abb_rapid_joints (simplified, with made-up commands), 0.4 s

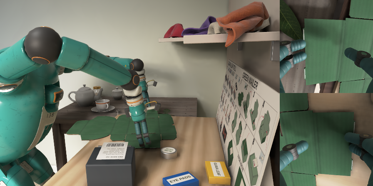R joints 126 72 -112 102 -80 49 -38, 569 -211 838, 21 16 -96, 1 -99 -16, 64, tips 0 -39 138, 12 37 138, -12 47 141. L joints 88 69 -59 102 -98 76 -36, 568 207 837, 20 -16 -97, 1 -99 16, 63, tips 0 39 137, 12 -41 138, -12 -41 138. Torso joints 394. Base. Camera 595 -1070 1192, -5 98 -21, 100 4 -4
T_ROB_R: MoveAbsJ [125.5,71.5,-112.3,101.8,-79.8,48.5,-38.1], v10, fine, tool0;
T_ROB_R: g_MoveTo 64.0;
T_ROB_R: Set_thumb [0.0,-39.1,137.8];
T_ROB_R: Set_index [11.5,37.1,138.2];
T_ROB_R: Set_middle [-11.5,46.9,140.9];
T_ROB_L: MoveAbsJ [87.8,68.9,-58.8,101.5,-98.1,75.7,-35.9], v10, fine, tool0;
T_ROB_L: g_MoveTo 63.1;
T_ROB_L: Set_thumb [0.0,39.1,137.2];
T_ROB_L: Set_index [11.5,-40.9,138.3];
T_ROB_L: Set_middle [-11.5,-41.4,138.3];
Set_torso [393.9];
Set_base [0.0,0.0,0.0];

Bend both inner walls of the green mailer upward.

T_ROB_R: MoveAbsJ [128.0,71.6,-110.5,102.4,-77.9,51.4,-37.4], v80, fine, tool0;
T_ROB_R: g_MoveTo 49.0;
T_ROB_R: Set_thumb [0.0,-39.1,136.8];
T_ROB_R: Set_index [11.5,37.4,138.2];
T_ROB_R: Set_middle [-11.5,30.6,137.7];
T_ROB_L: MoveAbsJ [90.7,68.3,-57.7,101.7,-96.3,78.7,-34.8], v80, fine, tool0;
T_ROB_L: g_MoveTo 48.2;
T_ROB_L: Set_thumb [0.0,38.5,136.6];
T_ROB_L: Set_index [11.5,-35.4,138.5];
T_ROB_L: Set_middle [-11.5,-35.6,138.4];
Set_base [0.0,-0.2,0.0];
